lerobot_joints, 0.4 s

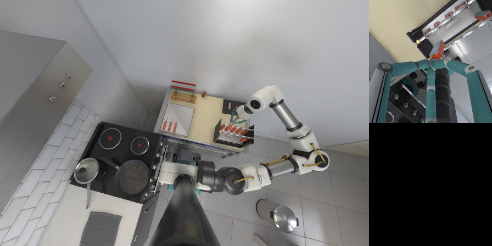R joints 94 72 -75 118 -77 102 29, 378 -268 358, 1 9 -100, -95 -31 -4, 0, tips 0 -6 200, 3 3 199, -2 3 199. Torso joints 493. Camera 31 -2 1133, 36 6 -93, 14 -99 -1
{"j1.pos": 94.0, "j2.pos": 72.5, "j3.pos": -74.6, "j4.pos": 117.8, "j5.pos": -76.8, "j6.pos": 102.0, "j7.pos": 29.3, "grip.pos": 0, "thumb_x.pos": 0.0, "thumb_y.pos": -5.9, "thumb_z.pos": 199.6, "index_x.pos": 3.2, "index_y.pos": 2.9, "index_z.pos": 199.0, "middle_x.pos": -2.3, "middle_y.pos": 2.8, "middle_z.pos": 199.5, "t1.pos": 493.5}

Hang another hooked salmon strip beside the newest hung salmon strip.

{"j1.pos": 85.6, "j2.pos": 86.9, "j3.pos": -77.2, "j4.pos": 116.4, "j5.pos": -82.8, "j6.pos": 94.5, "j7.pos": 8.9, "grip.pos": 0, "thumb_x.pos": 0.0, "thumb_y.pos": 1.1, "thumb_z.pos": 197.3, "index_x.pos": -2.7, "index_y.pos": -1.7, "index_z.pos": 196.0, "middle_x.pos": 4.9, "middle_y.pos": -3.2, "middle_z.pos": 196.3, "t1.pos": 493.5}
